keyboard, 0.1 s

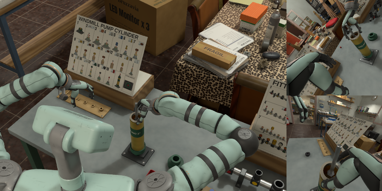R -39 968 889, -51 85 -11, -20 0 98, 35, tips 13 7 105, 13 72 106, 5 38 54. L -249 892 908, 0 100 0, -77 0 -64, 63, tips 12 -1 104, 20 -77 105, 6 -77 105. Base. Camera 1214, -1 69 72, 100 1 0

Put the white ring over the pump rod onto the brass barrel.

R> x15 thumb 0 -4 0 index 0 4 0
